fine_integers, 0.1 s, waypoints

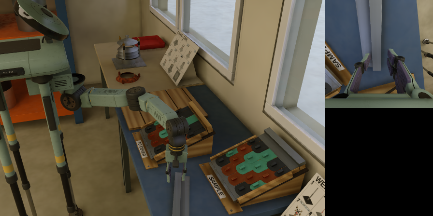R 552 -588 44, 1 0 -100, -91 42 0, 44. Base. Camera 169 -1491 942, 29 81 -50, 94 -34 0
55203,-58789,4416,-16856,26428,-18,4447,0,0,0

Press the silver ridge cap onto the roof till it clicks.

55236,-58762,4486,-16875,26424,-46,4446,-26,-5,0
